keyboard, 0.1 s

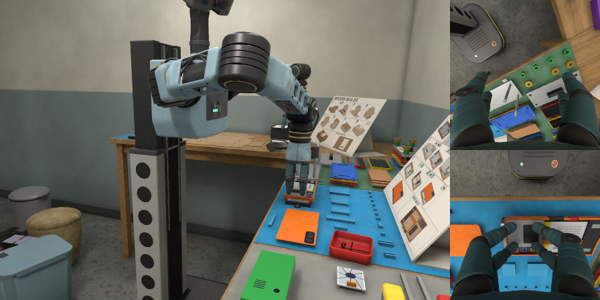R 206 284 819, 0 100 0, 33 0 94, 23, tips 19 -20 130, 19 19 130, -19 18 130, -19 -20 130. L 304 167 1279, 0 100 0, 76 0 65, 112, tips 19 66 131, 19 -66 131, -19 -66 131, -19 66 131. Base. Camera 321, 0 21 98, 100 -1 0

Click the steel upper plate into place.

R> r6 z16
